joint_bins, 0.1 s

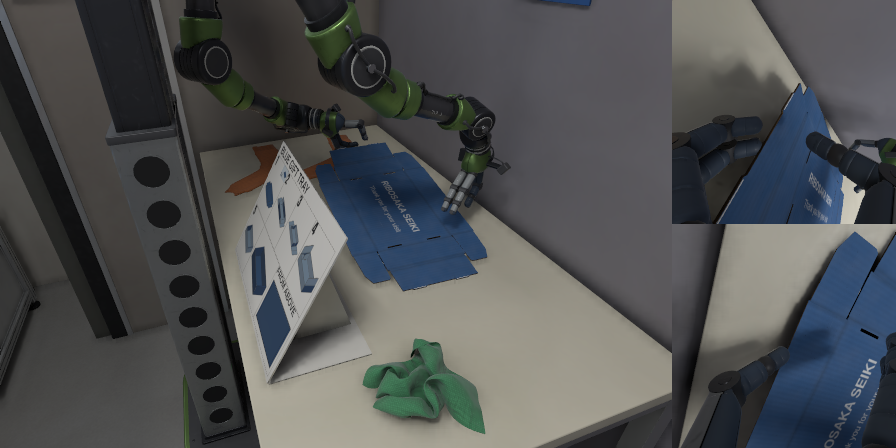R joints -12 23 45 15 -39 153, 593 -103 64, -13 -7 -99, -86 -49 15, 85, tips 0 -3 143, 12 99 132, -12 99 132. L joints 36 -18 76 100 -72 32, 436 245 119, 78 -19 -60, 37 -63 68, 40, tips 0 29 129, 12 -28 130, -12 -28 131. Torso joints 843. Base. Camera -3 -937 625, 24 81 -53, 95 -30 -4

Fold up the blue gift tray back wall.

128 129 125 129 130 127 172 128 128 128 128 128 128 128 128 128 128 128 128 128 128 128 80 128 128 128 128 128 128 128 128 128 128 128 128 128
